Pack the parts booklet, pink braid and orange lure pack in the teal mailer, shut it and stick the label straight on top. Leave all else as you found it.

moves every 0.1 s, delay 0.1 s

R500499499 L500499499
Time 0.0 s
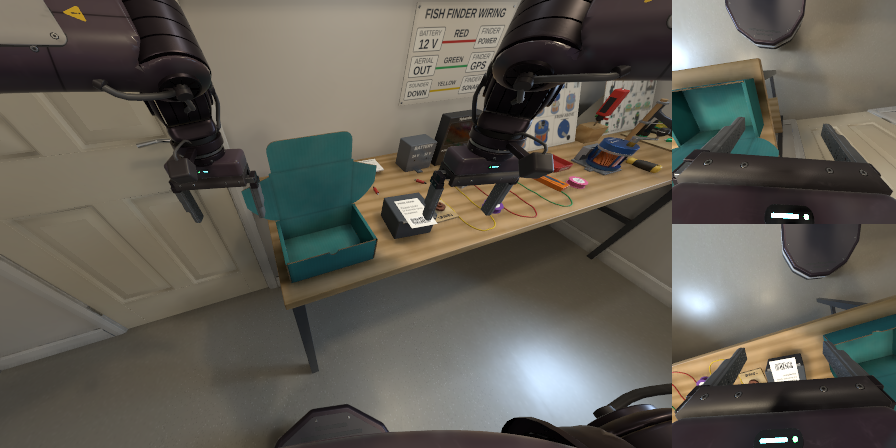C544 R555573332500600500401500488110e596498268 L445576333500600500401500488110e408499267

R500498499 L500498499
R499495499e498496502 L499496499e501496502
R499491499e499491502 L499491498e501492502
R499487498e499487502 L500487498e501488502
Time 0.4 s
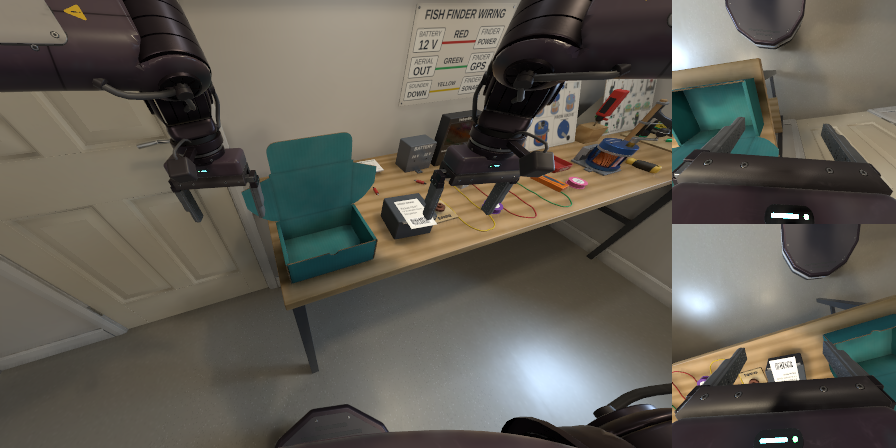C544 R555573332500600500401500488110e595498267 L445576333500600500401500488110e408499267

R500483498e499483502 L500483499e501484502
R500479499e498480502 L500479499e502481502
R500476499e497479502 L500476499e502480501
R499476499e497479502 L499476499e503480501
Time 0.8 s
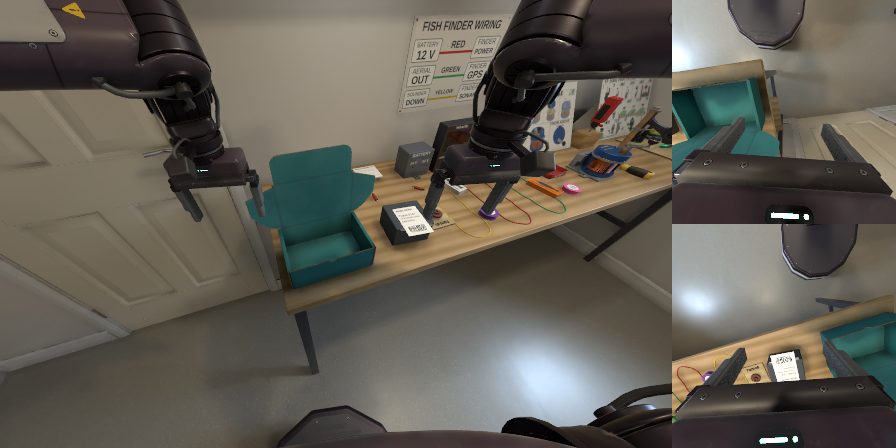C544 R556572332500600500401500488110e595498267 L445575333500600500401500488110e408499267

R499477499e497479502 L499477498e502480501
R500479499e498479502 L500479498e501481502
R500480498e499480502 L500480499e501481502
R500480498e498480502 L499480499e502480502
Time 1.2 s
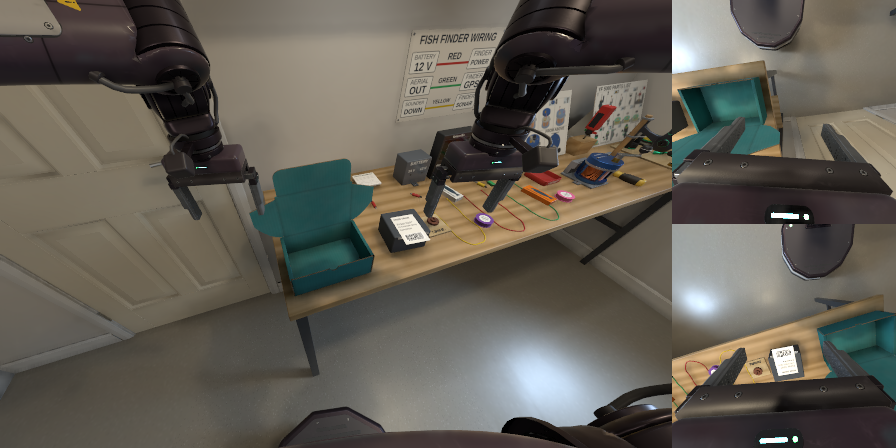C544 R556571332500600500401500488110e595498267 L445574333500600500401500488110e408499267

R500480499e498480503 L499481499e501481502
R499479499e498480503 L500480499e501481502
R499480499e499480503 L500480498e501481502
R500479499e498479502 L500479498e502480502
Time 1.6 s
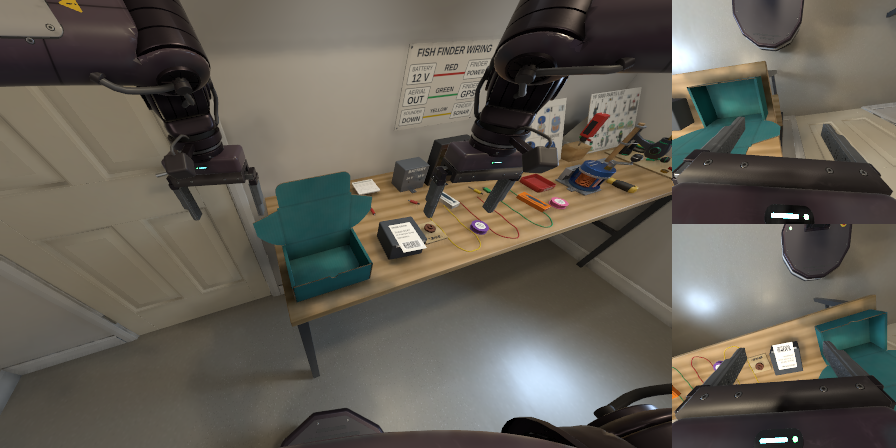C544 R555571332500600500401500488110e595498267 L445574333500600500401500488110e408499267

R500480498e498480502 L499480499e501481502
R499480498e499481503 L499481499e501481502
R499479499e498480503 L500480499e502481502
R500480499e498480502 L500479499e502481502
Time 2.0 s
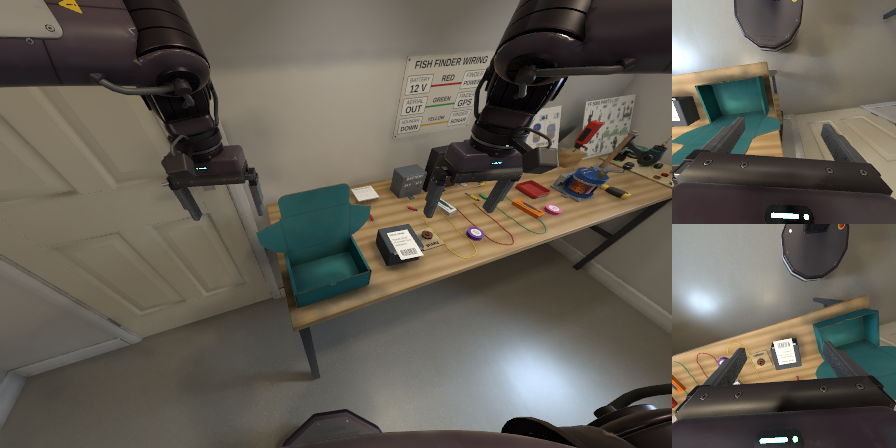C544 R555571332500600500401500488110e595498267 L445575333500600500401500488110e408499267

R500481498e498480502 L499480498e501481502
R500479498e498480503 L499480498e501481502
R499479499e498480503 L500480498e501481503
R499480499e498480503 L500480499e502480503
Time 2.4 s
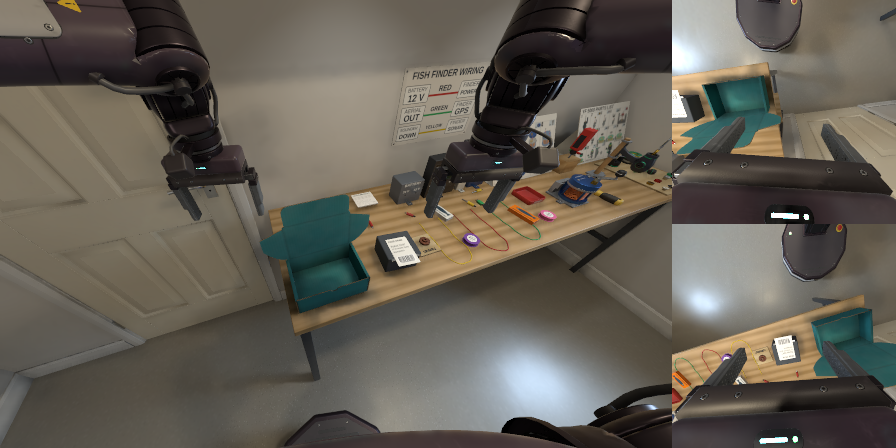C544 R556571332500600500401500488110e595498267 L445574333500600500401500488110e408499267

R500480499e498480503 L499480499e502480502
R500480499e498480503 L499479499e502481502
R499479498e498480502 L500479498e502481502
R499479498e498480502 L500480498e502481502
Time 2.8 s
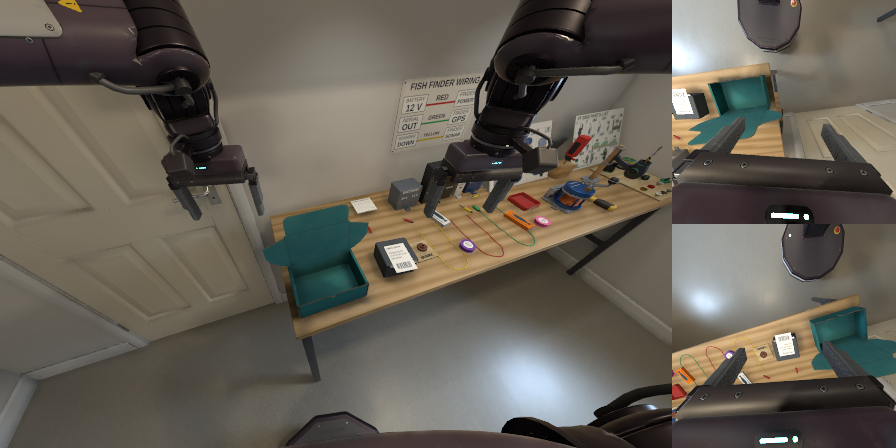C544 R556571332500600500401500488110e595498267 L445574333500600500401500488110e408499266

R499480498e498480503 L500481498e501481503
R500480498e498480503 L499480499e501481503
R500479499e498480503 L499479499e502481502
R500480499e498480503 L500480498e502481502
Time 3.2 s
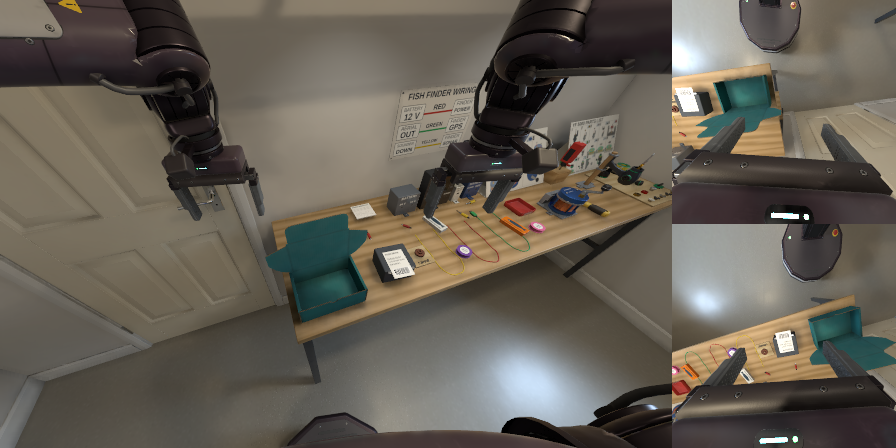C544 R556571332500600500401500488110e595498267 L445574333500600500401500488110e408499267

R499482498e499481503 L500482498e501481503
R499485498e500482504 L499486499e500483504
R499490499e499487504 L499490499e500488504
R500495499e499494503 L500494498e501494503
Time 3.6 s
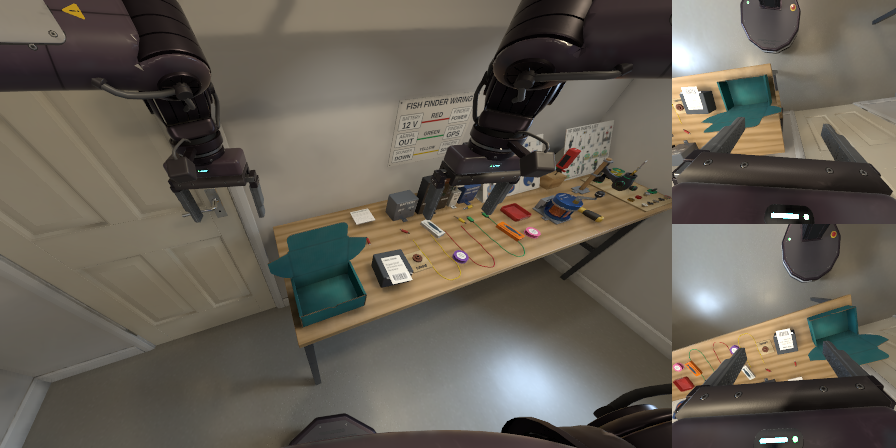C544 R555573332500600500401500488110e595498267 L445576333500600500401500488110e408499267

hold
L499499499
R499498498
hold
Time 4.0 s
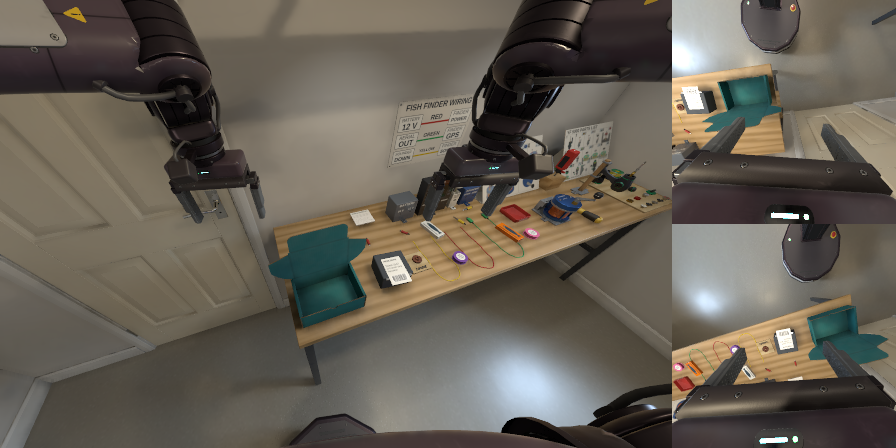C544 R556573332500600500401500488110e596498267 L445576333500600500401500488110e407499267

hold
B501499500
B503495498
B507489496
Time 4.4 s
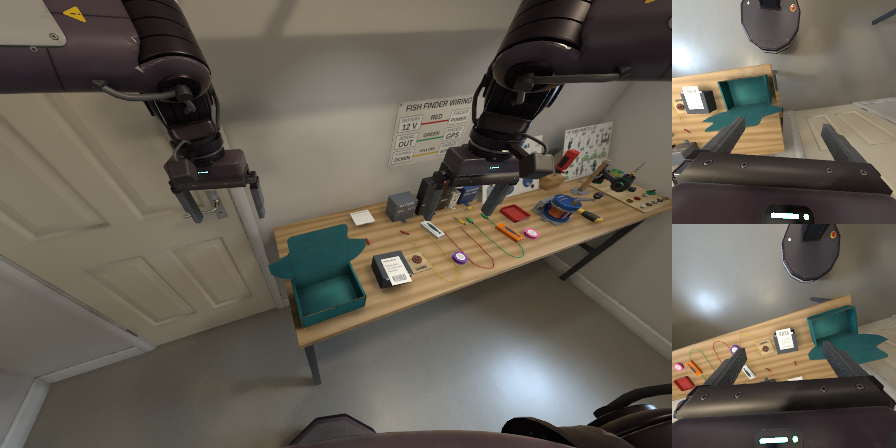C544 R556573332500600500401500488110e596498267 L445576333500600500401500488110e407499267

B511482495
B515476493
B518471490
B521465488
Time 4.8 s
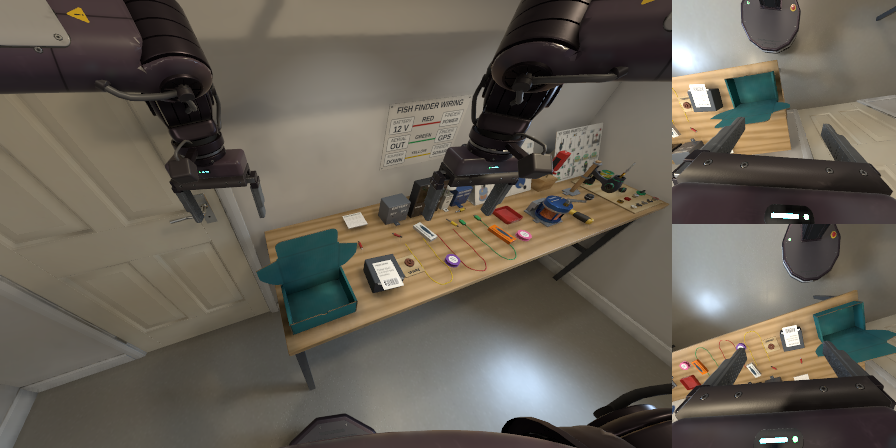C544 R556573333500600500401500488110e595498268 L445576334500600500401500488110e407499266

B524460487
B527456486
B529452485
B531448484
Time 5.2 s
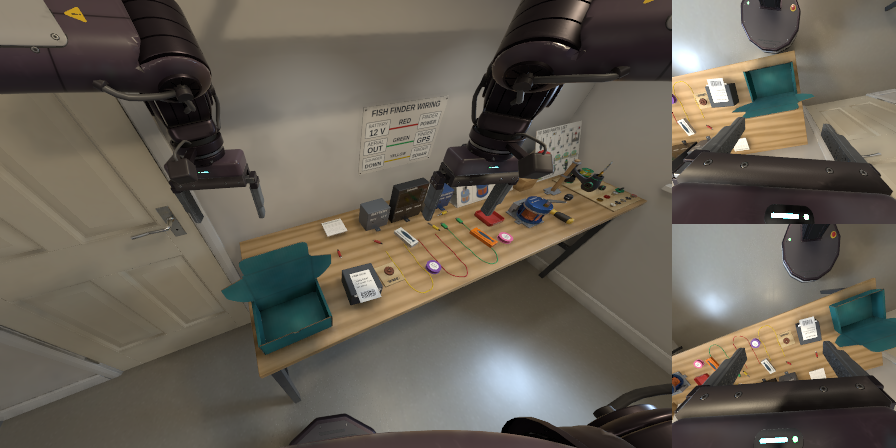C544 R556573332500600500401500488110e593498266 L445576334500600500401500488110e405499265

B533446483
B534443482
B535441481
B536440481
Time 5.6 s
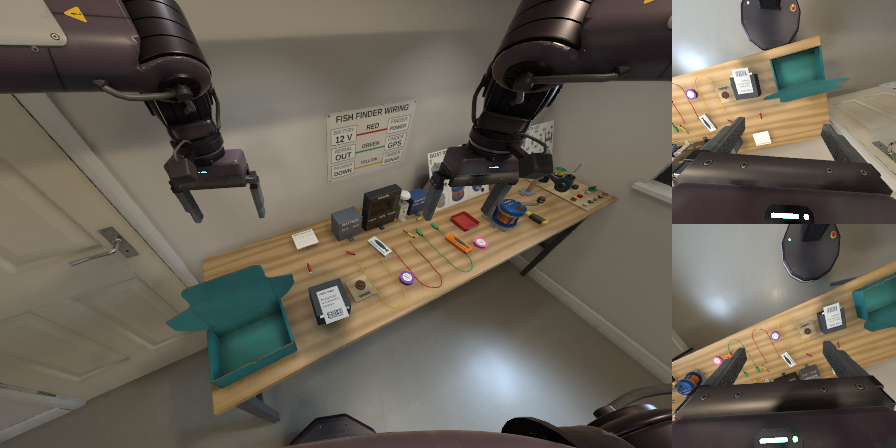C544 R556573332500600500401500488110e596498267 L445576333500600500401500488110e408499267

B536440480
B536440480
B535441481
B535442482
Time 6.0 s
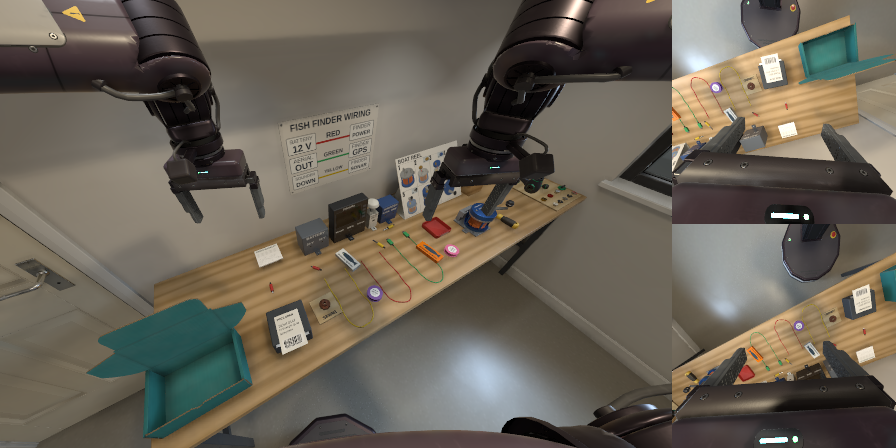C544 R555573332500600500401500488110e592498265 L445576333500600500401500488110e404499264

B534445483
B532448483
B529451484
B527454485
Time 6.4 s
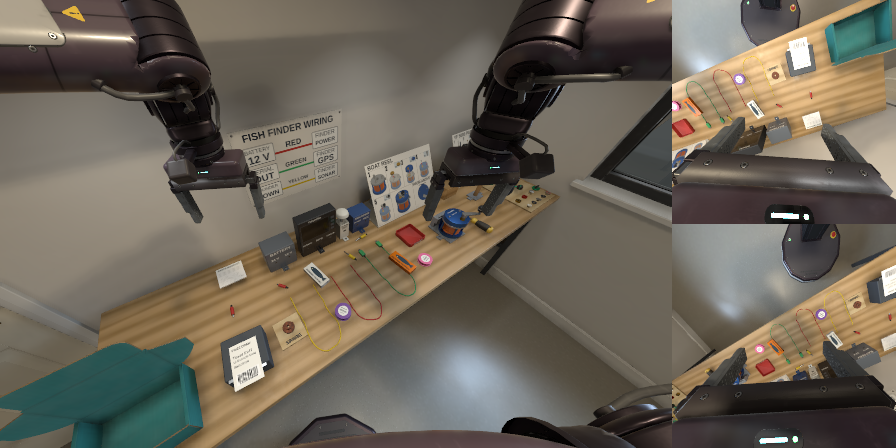C544 R555573332500600500401500488110e592498265 L445576333500600500401500488110e404498263

B525459487
B522464489
B519469490
B516474492
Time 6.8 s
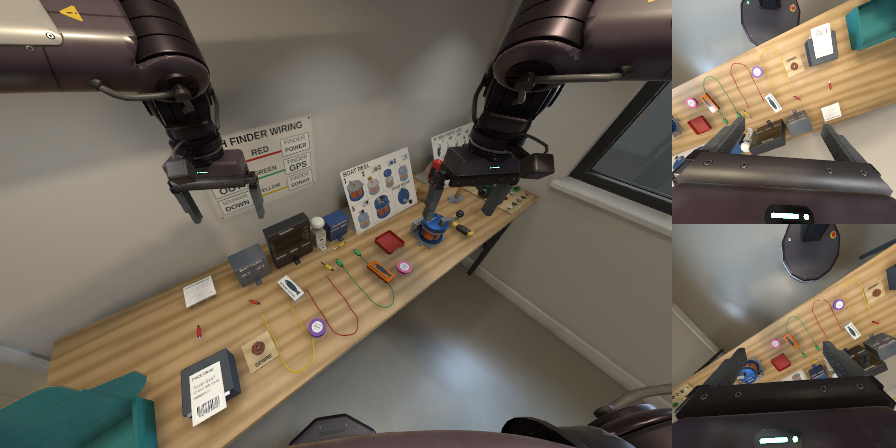C544 R555573332500600500401500488110e593498266 L444576333500600500401500488110e404498264

B512481494
B508487496
B504493497
hold
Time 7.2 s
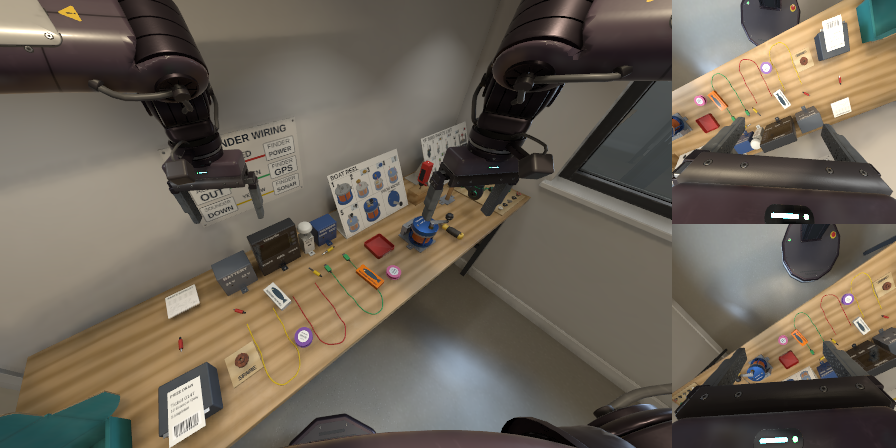C544 R555573331500600500401500488110e594498266 L444576333500600500401500488110e405499265

hold
hold
hold
hold
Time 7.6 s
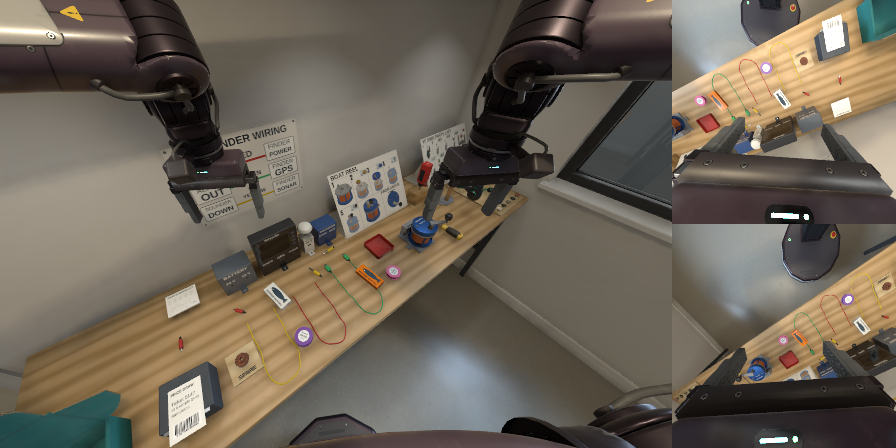C544 R555573332500600500401500488110e596498268 L445576333500600500401500488110e408499267

hold
hold
hold
L499499497
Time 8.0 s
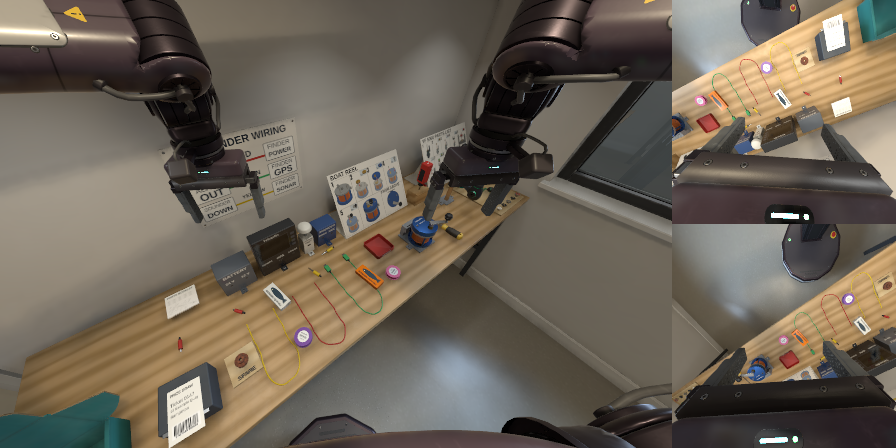C544 R555573332500600500401500488110e596498267 L445576333500600500401500488110e407499267

hold
hold
R500500500
R502501502501499501500
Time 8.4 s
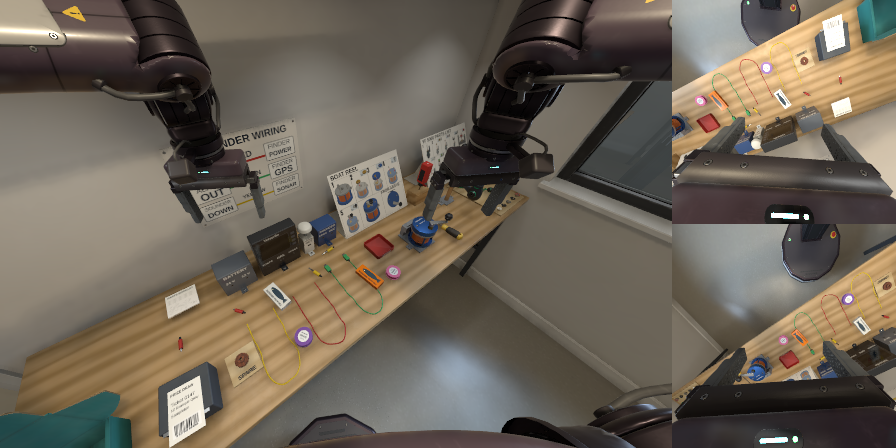C544 R555573332500600500401500488110e596498267 L445576333500600500401500488110e407499267

R503502504502498502500
R504502505503497503500
R505503507504496504500
R507505510505496505500
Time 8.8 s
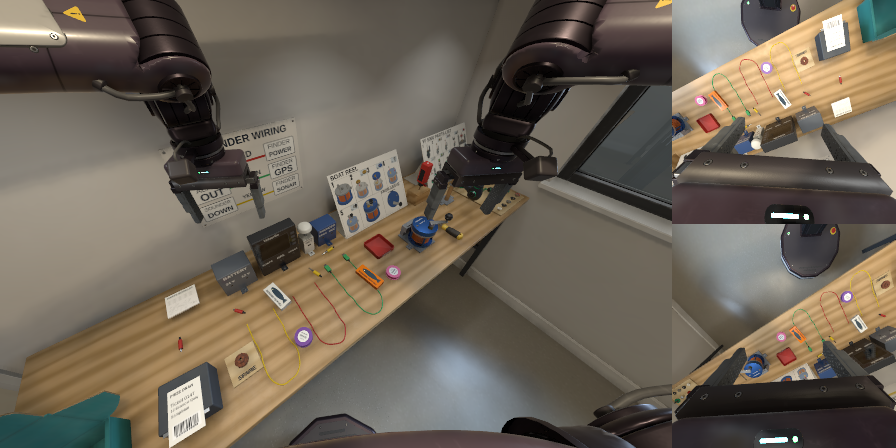C544 R557574335496600503401497485110e598499267 L445576333500600500401500488110e407499267

R508506512506496505500e515515501
R509507514507495506500e517518501
R510508515508494506500e518519499
R511510517509495507500e518521498
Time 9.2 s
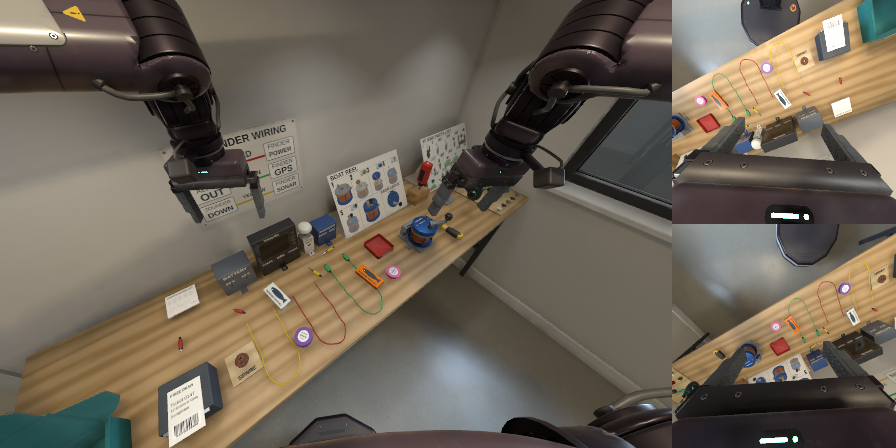C544 R561578341487598511403490477110e605506266 L445576333500600500401500488110e407499267

R511511518510495507500e519524497
R512512518511495507500e520528496
R512514519512496507500e520531495
R513516520513496506500e519533494
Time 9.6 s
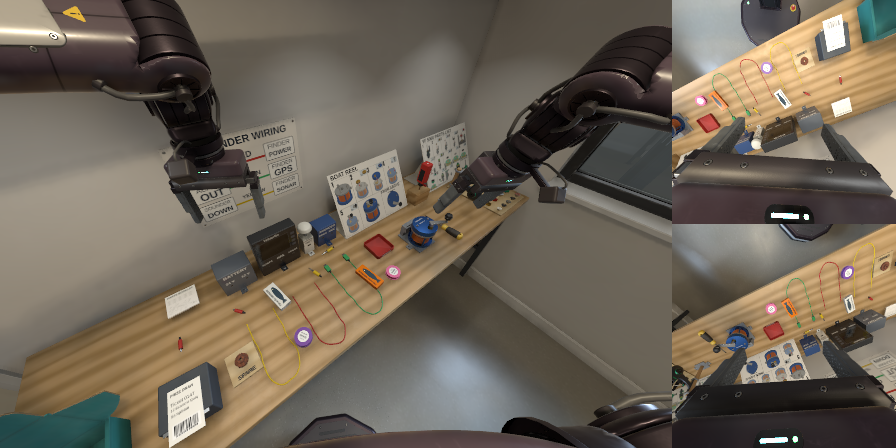C544 R566583350475594525407484467110e614517263 L445576333500600500401500488110e407499267

R514517520514497506500e517536493
R514519520514499506500e516539492
R514521520515500505500
R515523519515501504500
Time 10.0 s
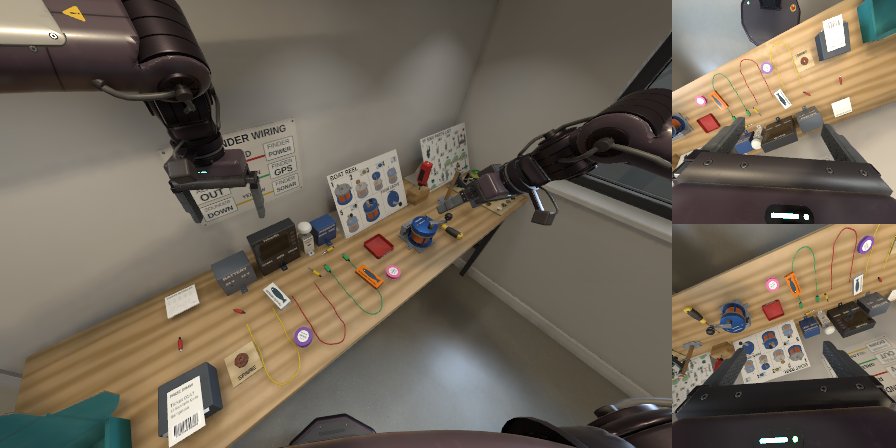C544 R573592360465584542410483460110e622534260 L445576333500600500401500488110e407499267

R515526517514502503500
R514528515514504503500
R512531513513505502500
R511533511512506501500e497546488
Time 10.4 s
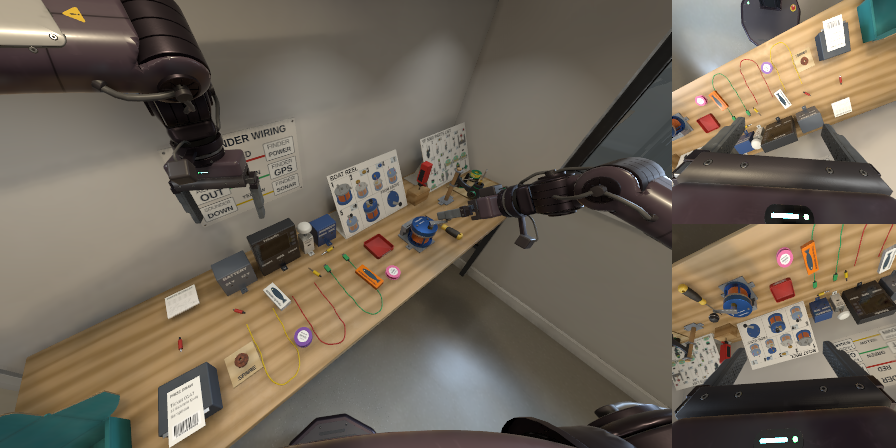C544 R579604368463571560409487460110e626555254 L445576333500600500401500488110e407499267

R510535508510508501500e493549487
R508537505509509500500e489549487
R505539503507510499500e485548487
R502539500505510499500e480547489
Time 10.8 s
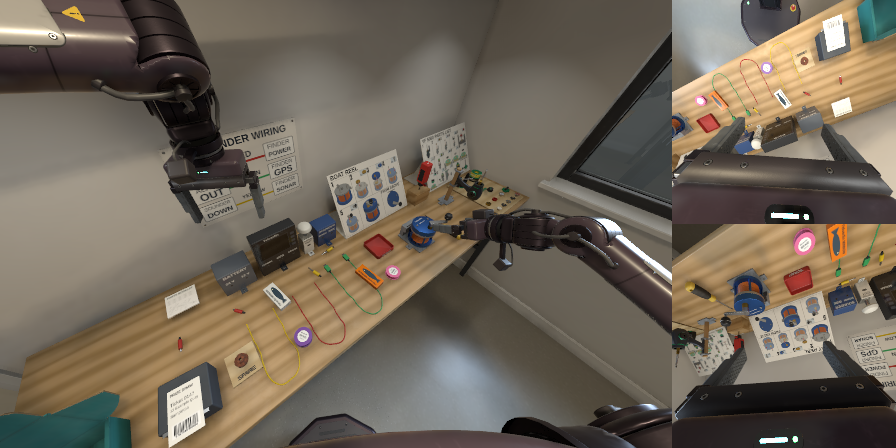C544 R584621372471561574405491470110e623577248 L445576333500600500401500488110e407499267

R499538499503510498500e476546490
R497537498502510497500e473544491
R495532499501510496500e470542493
R496527500500510495500e466539496
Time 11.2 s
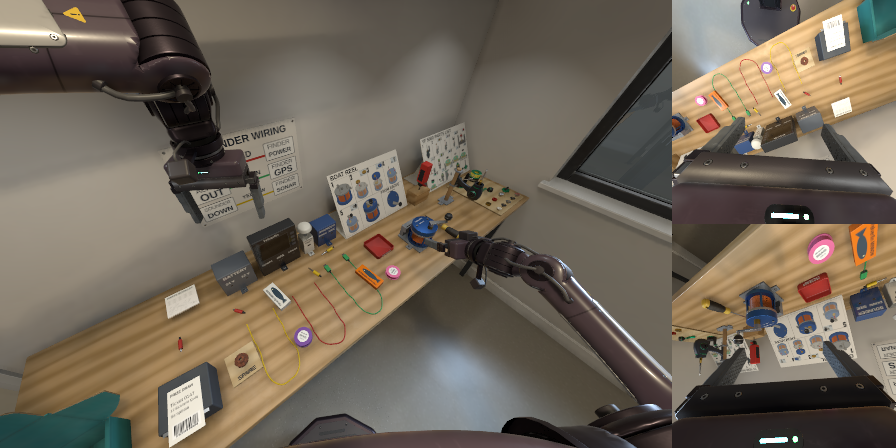C544 R584638372485559580401496484110e613597243 L445576333500600500401500488110e407499267

R496521502499510495500e464536500
R496516503498510495500e463533504
R496512503496510495500e461529508
R494509503494509495500e460525511
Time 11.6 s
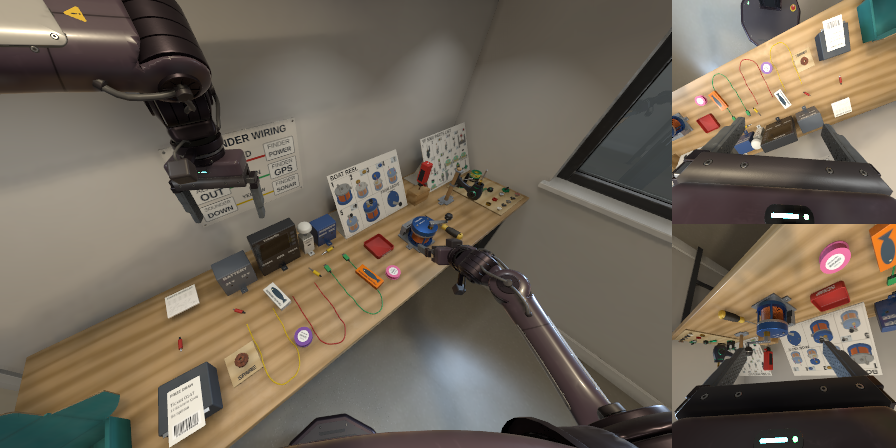C544 R582648374501561579400503499110e598613242 L445576333500600500401500488110e407499267

R491508502492507496500e461521514
R488508500491505498500e462517515
R485506498491504499500e463514515
R481505497490502500500e465510515
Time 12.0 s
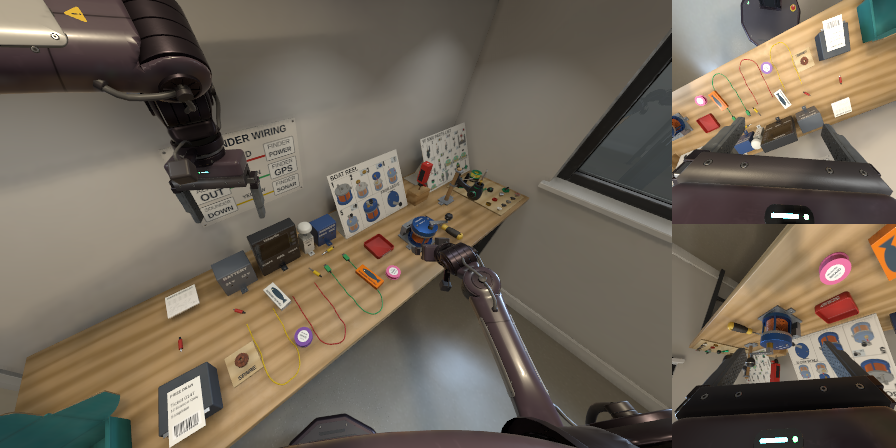C544 R578652375512570570401508508110e581623246 L445576333500600500401500488110e407499267

R478505496490500502500e468507515
R476504495490499503500e470505515
R476503495491498503500e473503514
R476502495492497503500e476501512
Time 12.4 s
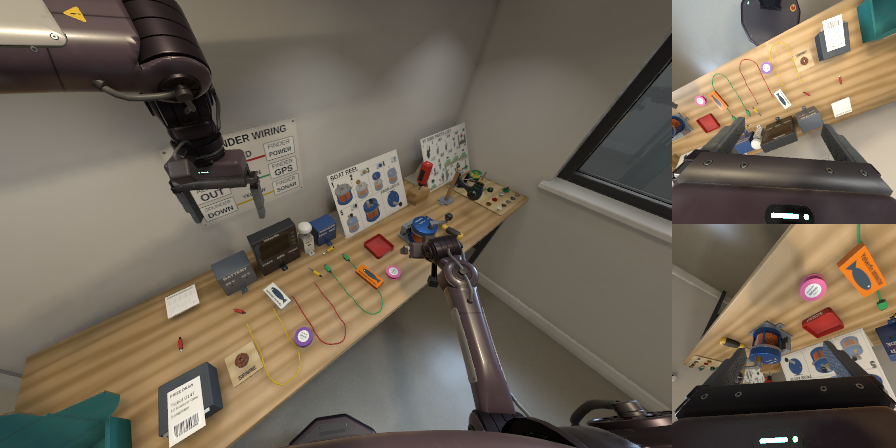C544 R568654373509581559400506507110e566627251 L445576333500600500401500488110e407499267

R477501495493497503500e479500511
R480500495494497503500e482500510
R483499495495497503500e485499509
R486499496496497502500e489499508
